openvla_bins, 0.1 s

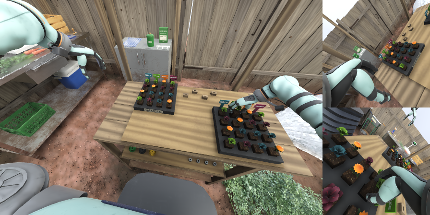R 412 22 593, 2 64 77, -98 -13 13, 29, tips 13 18 104, 18 59 105, 3 60 105. L -266 -146 435, 1 64 77, -42 70 -58, 63, tips 13 -1 104, 18 -77 105, 3 -77 105. Base. Head 10 46. Camera 559, -1 -64 -77

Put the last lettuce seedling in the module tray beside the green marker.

128 132 132 128 128 127 44 128 128 128 128 128 128 128 128 128 128 128 128 128 128 128 202 128 128 128 128 128 128 128 128 128 128 128 128 128 128
